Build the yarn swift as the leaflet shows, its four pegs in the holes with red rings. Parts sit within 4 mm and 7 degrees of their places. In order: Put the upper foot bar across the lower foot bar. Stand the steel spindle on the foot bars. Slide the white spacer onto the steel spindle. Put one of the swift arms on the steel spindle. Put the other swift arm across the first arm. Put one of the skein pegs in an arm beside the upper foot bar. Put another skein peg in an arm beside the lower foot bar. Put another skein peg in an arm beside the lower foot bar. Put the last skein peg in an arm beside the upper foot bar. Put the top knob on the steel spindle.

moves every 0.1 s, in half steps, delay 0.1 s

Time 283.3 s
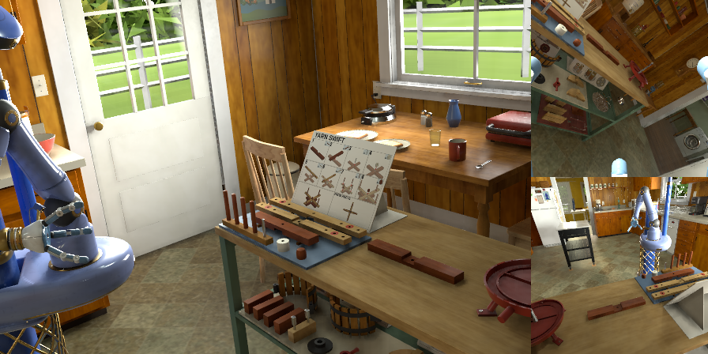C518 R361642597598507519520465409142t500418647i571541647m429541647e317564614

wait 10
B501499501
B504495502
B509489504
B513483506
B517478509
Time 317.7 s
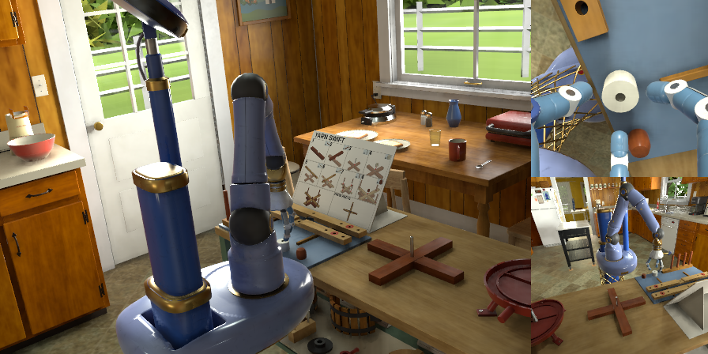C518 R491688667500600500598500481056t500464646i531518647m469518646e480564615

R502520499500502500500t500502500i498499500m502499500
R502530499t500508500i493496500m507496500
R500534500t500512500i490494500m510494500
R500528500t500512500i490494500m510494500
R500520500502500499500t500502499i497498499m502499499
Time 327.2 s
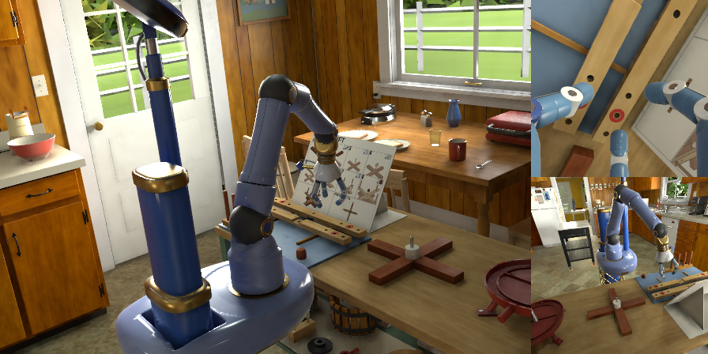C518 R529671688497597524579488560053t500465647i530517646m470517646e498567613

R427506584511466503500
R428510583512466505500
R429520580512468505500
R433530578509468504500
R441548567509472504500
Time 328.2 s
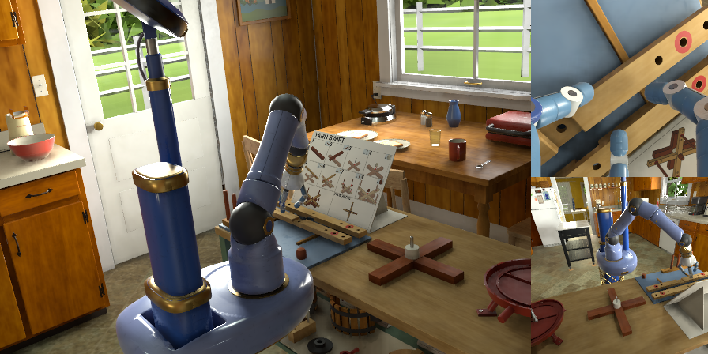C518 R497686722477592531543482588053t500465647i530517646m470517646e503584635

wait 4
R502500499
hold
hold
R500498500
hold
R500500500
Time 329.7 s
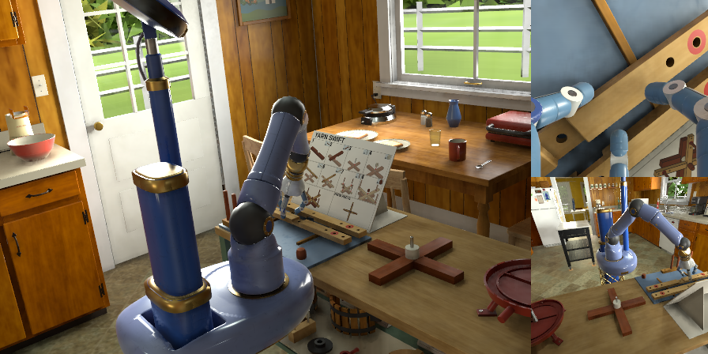C518 R497691722477592532543480588053t500465647i530517646m470517646e504586636

R502518499t500512500i490495500m510495500
R500508500t500512500i490495500m510495500
Rt500499500i490494500m501499500
Rt500503499i498498500m502497499
R500502500t500508496i495497497m509492495
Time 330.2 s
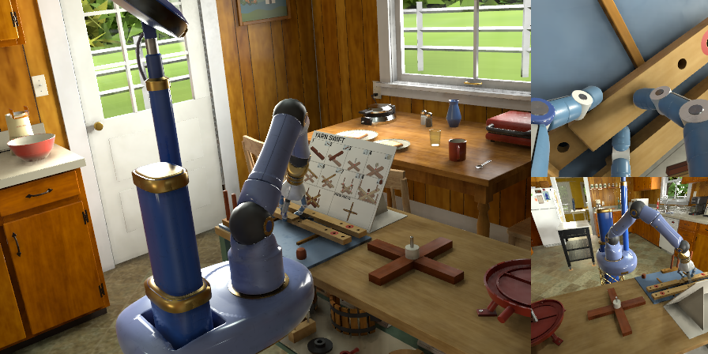C518 R497694722477592532543480588036t500473647i519511647m475516647e505588638

Rt500516494i489494493m517489492
Rt500518493i484491491m521486490
Ri487493494
Rt500516493i495498499m520483489
Ri502502502m518482489
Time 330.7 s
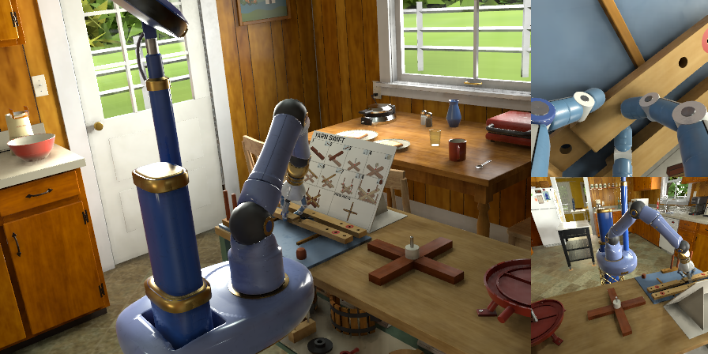C518 R498694722477592532543480588025t500476646i509505640m478517647e505588638

R500500500500500500500t500516493i503502503m517481490
R500494500
R500482500i503503503m516479489
R500466500
R499454498i503504504m515478489
R500454500
R500462500t499516493i504505504m516477489
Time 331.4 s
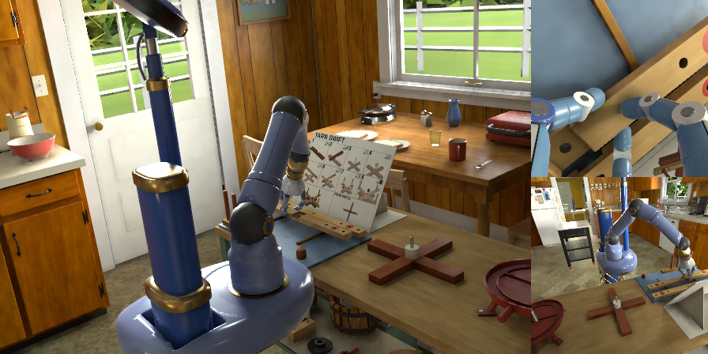C518 R497688722477592532543480588025t500476646i509505640m478516647e504585635

R500476500
hold
hold
Rt499517492i504503503m517479488
hold
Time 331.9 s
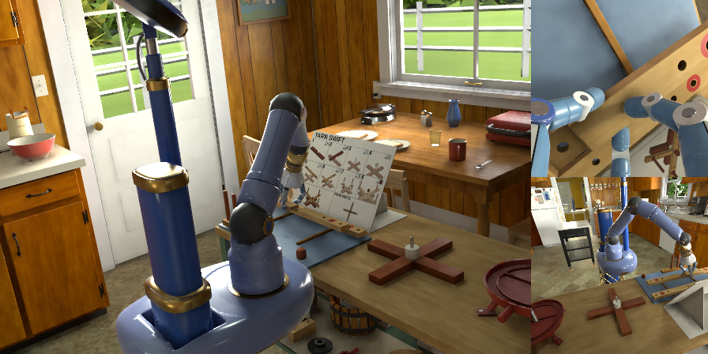C518 R497683722477592532543480588027t500476647i510508642m476515647e503582634

R503490496
R506478490501500497500
R516470471t499517492i503501502m518479488
R533470447
R549476426500500500500
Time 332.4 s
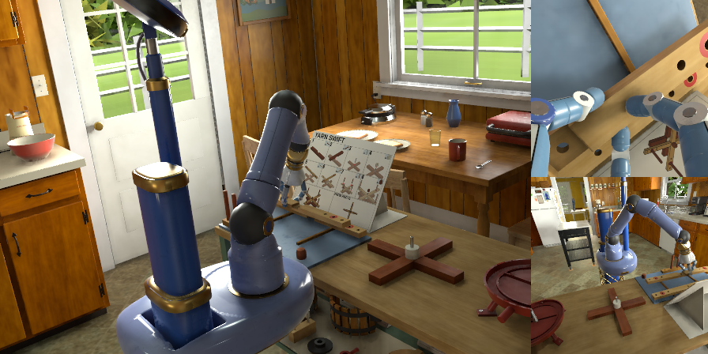C518 R499679719478592533543479588028t500476647i511509643m476515647e503579630

R557484416
R560490412
R562492411
R563492413498498501500
R563492413
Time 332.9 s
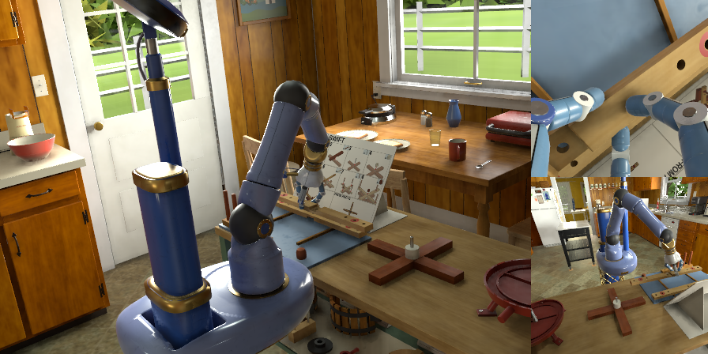C518 R514675698478592534543478588028t500476647i512509643m476515647e508571614

R563492415
R566490415t499517492i502500501
R569492416
R570492418
R571492420499498498500
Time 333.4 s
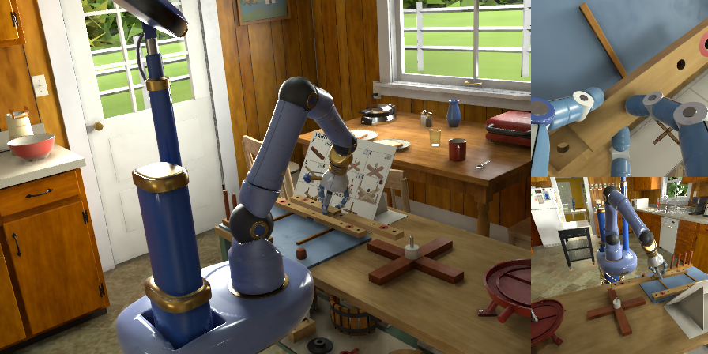C518 R532673675477592533542478588028t500475647i512509643m477515647e510567600

R574492422e521504462
R578492425
R579492427498500501500
R580492433
R584492436497498499500
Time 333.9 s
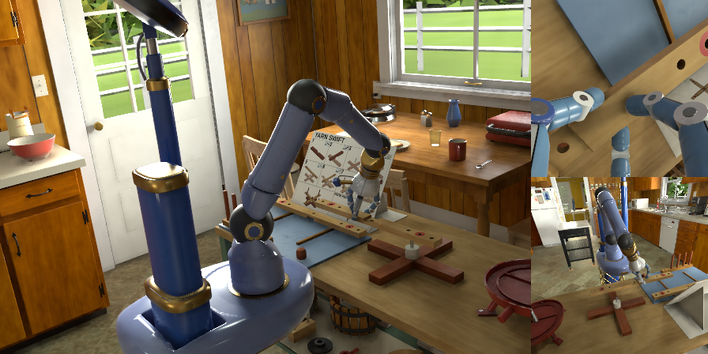C518 R552671655477591533541478588028t500475647i512508643m477515647e516568590

R583496438
R578500446
R563508460
R537518476
R517518489
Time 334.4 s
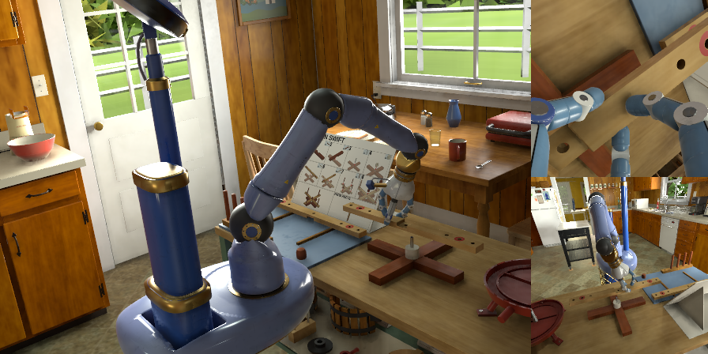C518 R573671640477592533541479589028t500475647i512508643m477515647e525574585

hold
hold
hold
hold
Rt499517492i503499501
R498498501
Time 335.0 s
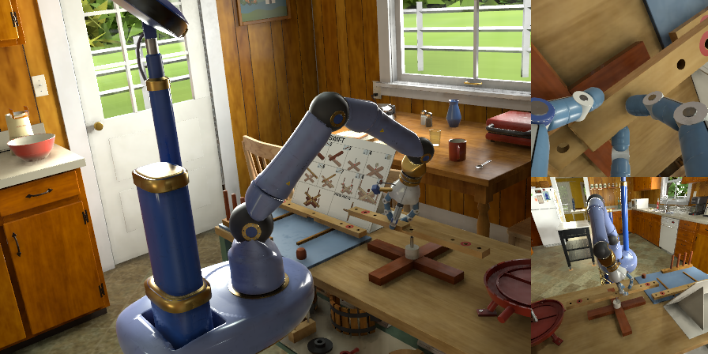C518 R575674639477592533541479589028t500475647i512508643m477515647e527576585

hold
hold
hold
R500502500
R502506499
R503508501500502500500
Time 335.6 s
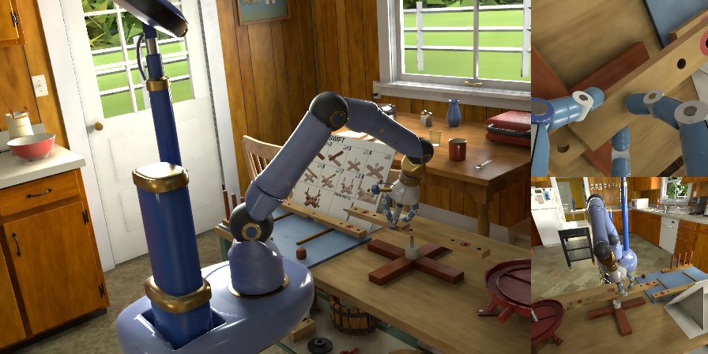C518 R575674639477592533541479589029t500475647i513508643m477515647e527576585

R503510501
R502510499
R502510499500500500500
R500510500
R500510500
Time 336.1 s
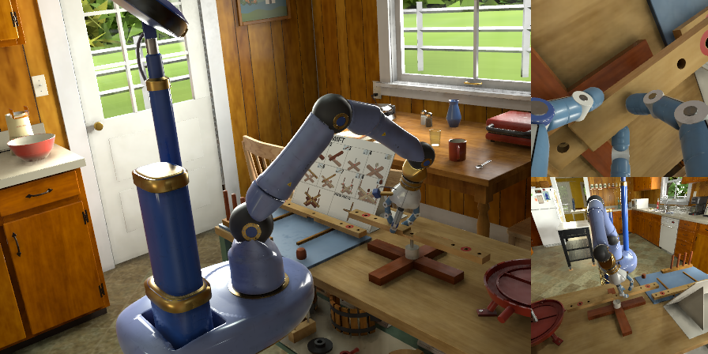C518 R575677639477591533542478588029t500475647i513508643m477515647e529577585

R500510500
R500508500t499517492i501501501
R500508500
R500510500
R500510500
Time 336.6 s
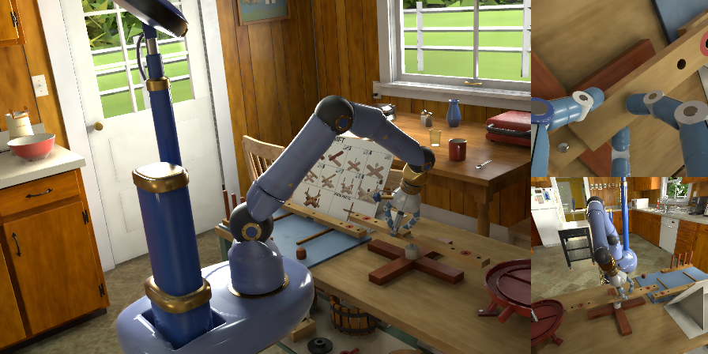C518 R575680639477591533542478588029t500475647i513508643m477515647e530579585

R499510498
R499510498
R500510500
R500508500
R500508500
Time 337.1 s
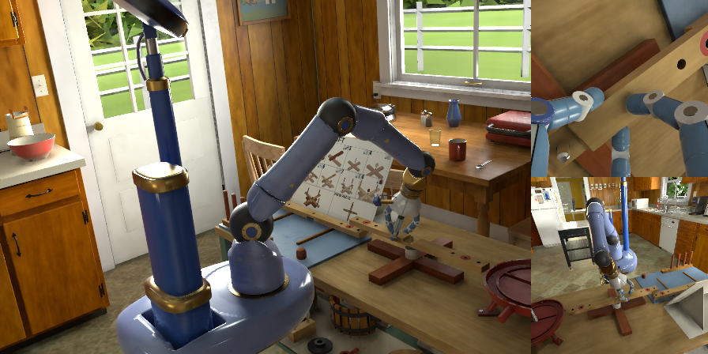C518 R575683639477591533542478588029t500475647i513508643m477515647e532580585

R500510500
R500510500
R500506500
hold
hold
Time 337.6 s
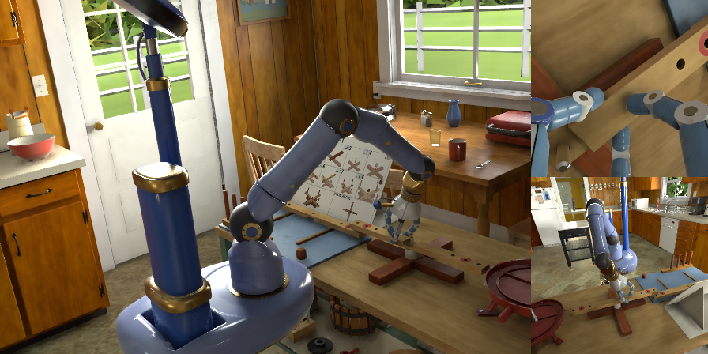C518 R575686639477591533542478588029t500475646i513508643m477515647e533581585

R500500500t499513495m515487492
Rt500504498i500500501m505494498
Rt500499500i501500500m499500500
R500500500t500499500i501501500m498500500
Rt500499500i502502500m498500500
Rt500498500i503502500m498500500
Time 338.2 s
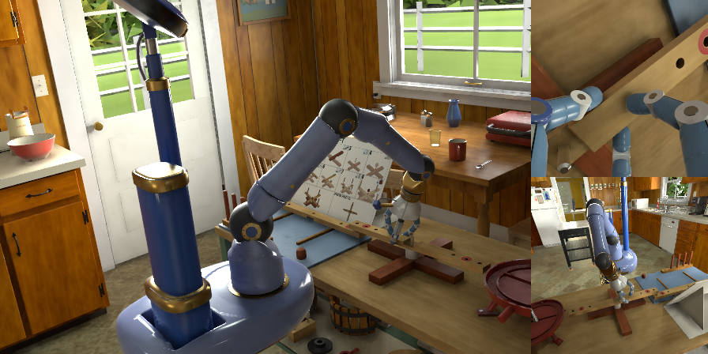C518 R575686639477591533542478588032t500474647i514508643m475517647e533581585

Rt500494500i508505501m495501500
Ri513507502m495501499
Rt500497500i514507503m497500500
Ri507504502m501499500
hold
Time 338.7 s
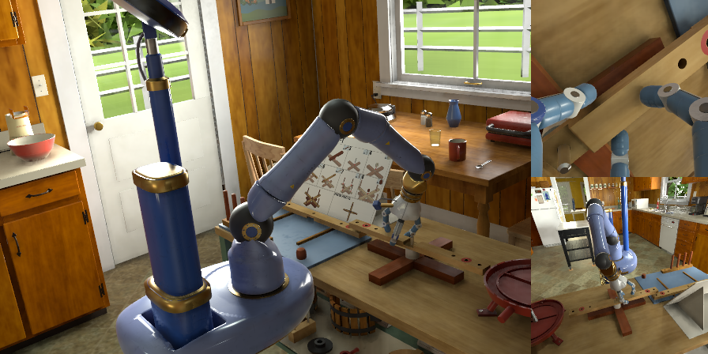C518 R575686639477591533542478588049t500468647i527516646m471517647e533581585

hold
R500482500t500498500i502501500m498501500
R500464504
R485452524t500498500
R469452548501502502500
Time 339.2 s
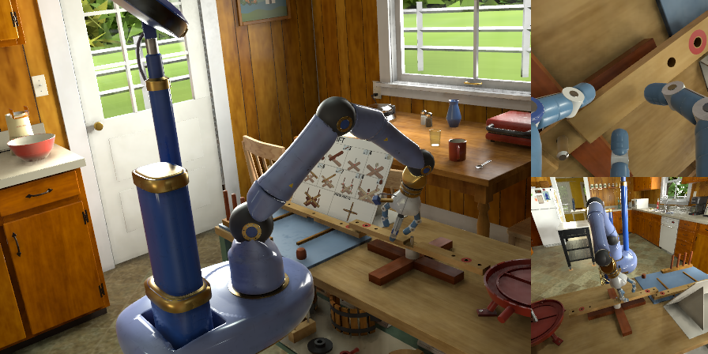C518 R575681640477592533542478588052t500466647i529517646m470517647e531579585

R453472570
R443492584
R439504591
R439506591
R439506591500500500500
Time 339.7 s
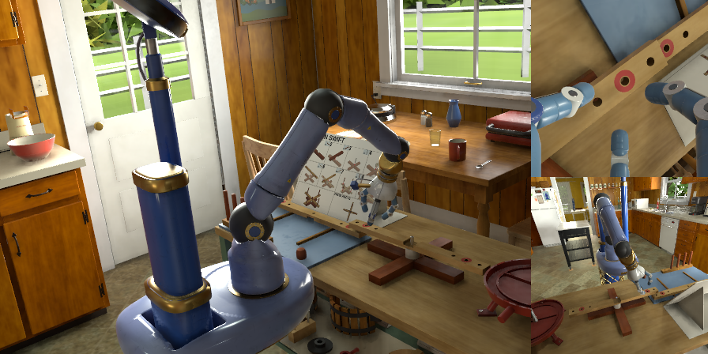C518 R563676658477591533543479588053t500466647i530517646m470518647e525575593

R439506591
R439506591500500500500
R438506589
R438504589
R438504592500500500500
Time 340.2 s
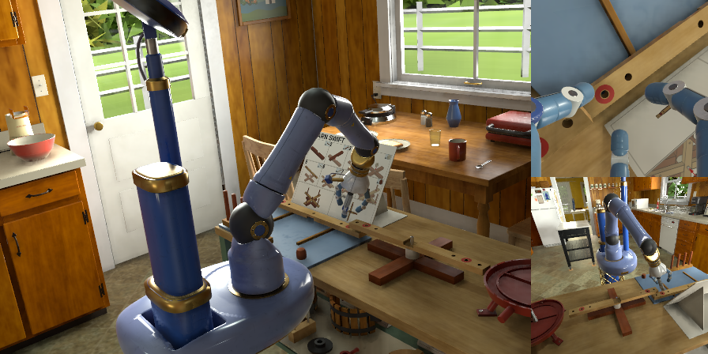C518 R544678684476592533543480588053t500466647i530517646m470518647e522577606

R438506592
R439506591500502500500
R440506588
R439506591
R439506591
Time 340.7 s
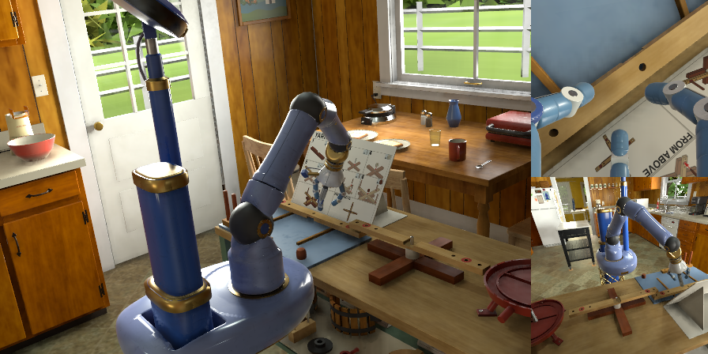C518 R528680709476592532543481588053t500466647i530517646m470518647e517582622

R438506589
R441510585
R450514576t500502500i498499500m502498500
R466520552t500505499i495497499m506496498
R483524527t500502500i499499500m502499500
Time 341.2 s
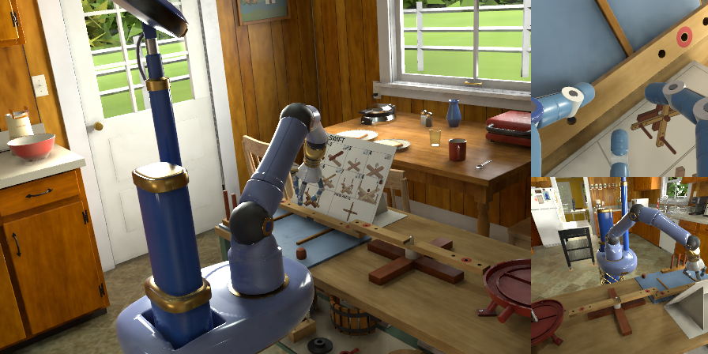C518 R512683731476592532543481588051t500467647i529517646m471517647e510591638

R494516510t500505499i495497499m506497498
Rt500499500i501500500m499501500
hold
R502498499500500500500i502501501m497501501
hold
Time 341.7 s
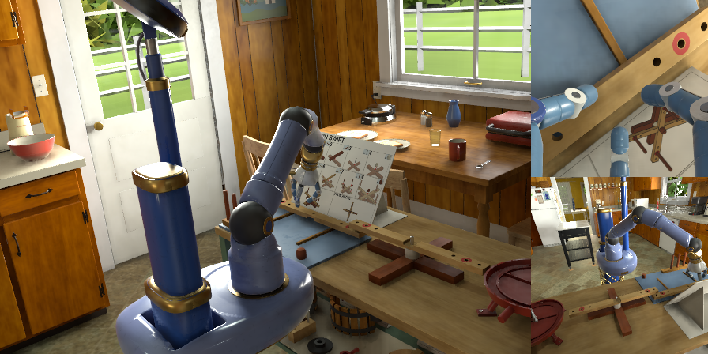C518 R511686733476592532544480588046t500469646i527515646m473516646e509594641

hold
Rt500496500i503502500m497502500
hold
hold
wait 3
R499510498
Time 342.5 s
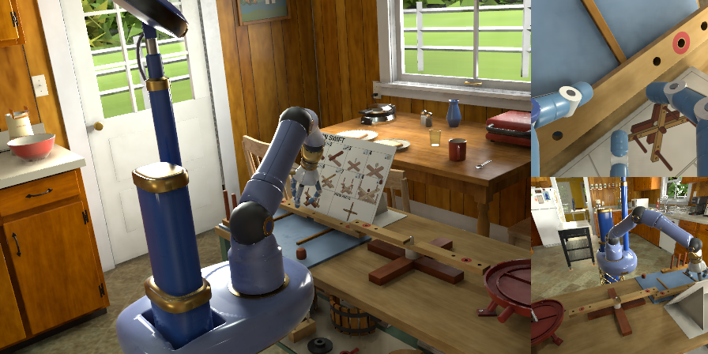C518 R511686733476592532544480588055t500464646i531518647m469518646e509594641

R496520497
R496530497
R499534498499500498500t500502500i498499500m502499500
R500530500t500508500i493496500m507496500
R500520500t500511500i490494500m510494500
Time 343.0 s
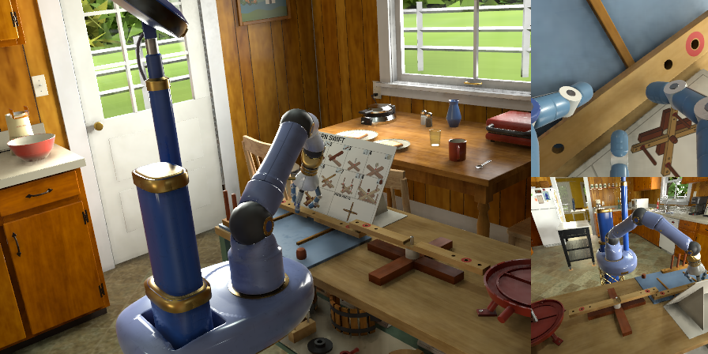C518 R511691733476592532544481588054t500465646i531518647m470517646e510597643

R499510498t500511500i490494500m510494500
Rt500508500i489494500m504498500
R500502500t500502499i497498499m504497498
Rt500508496i491495495m512492494
Rt500514493i485491491m519487490
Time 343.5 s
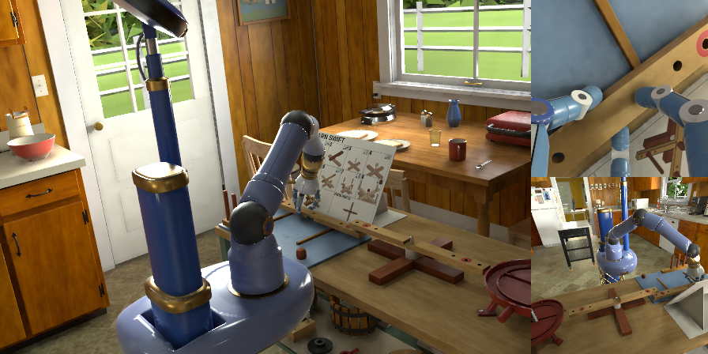C518 R511694733477592532544480588037t500473648i521512648m476515648e510598643

Rt500516493i482490490m520487489
Rt500516493i487493494m520486490
Ri495498499m520484489
R498500501t500516494i501501503m519483489
R496494505m518482489
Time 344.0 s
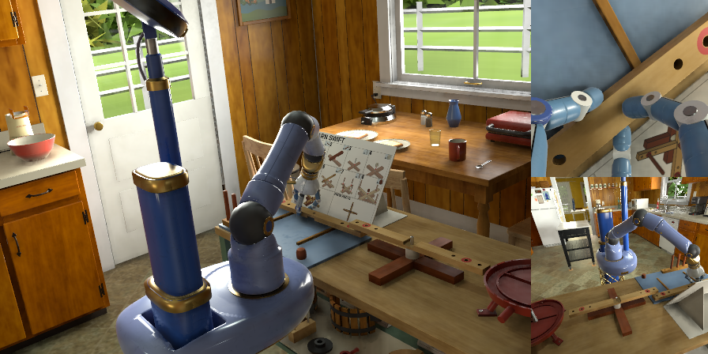C518 R511694733477592532544480588026t500475646i510506640m478515646e510598643

R491488509m517482490
R483488523m516481489
R472492537
R466490547t499516493i502502503m516479489
R464482548
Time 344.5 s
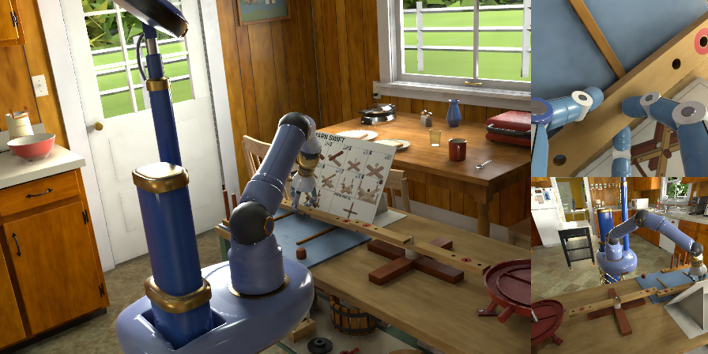C518 R507692737476592532544481588026t500475646i510506641m478515646e507600646

R473466535t499516493i504503503m515479489
R483458520
R492460511t499516493i505504504m516478489
R497472506
R498486501
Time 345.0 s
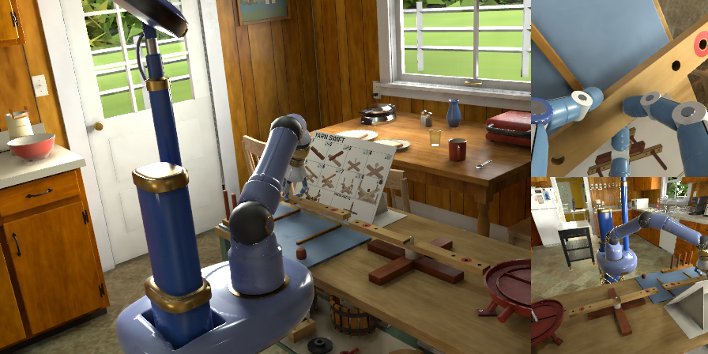C518 R501685746477592532544481588027t500474646i511507642m477514647e502602650

hold
Rt499516493i502501501m517480488
R500498500
R500494500
R501480497
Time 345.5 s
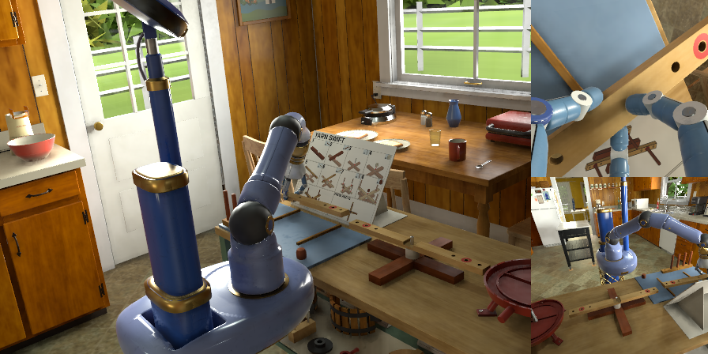C518 R501683746477592532544480588029t500474646i512508644m476513647e501602650

R503460492502500499500
R508436480503506501500
R517418464504512503500
R528418442503518501500
R538428426503522501500
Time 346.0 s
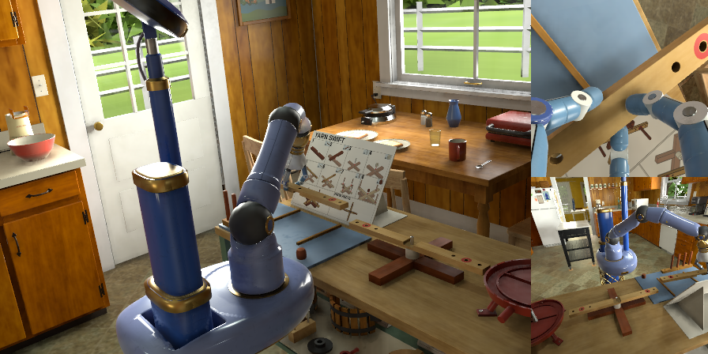C518 R502671742477591535548479585029t500474646i512508644m476513647e501592643

R544444411503528501500
R549458404500530500500
R550470401498532501500
R550478401498532501500
R551486399498532501500
